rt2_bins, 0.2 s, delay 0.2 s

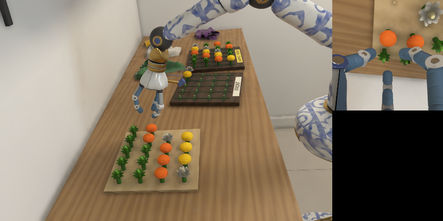R 696 -38 110, 27 4 -96, 33 93 13, 42, tips 0 -29 147, 25 15 147, -25 14 146. Base. Camera 469 1045 663, 14 -88 -45, -99 -10 -11

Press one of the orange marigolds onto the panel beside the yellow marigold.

0 129 128 120 130 127 128 180 128 128 128 128 128 128 128 128 128 128 128 128
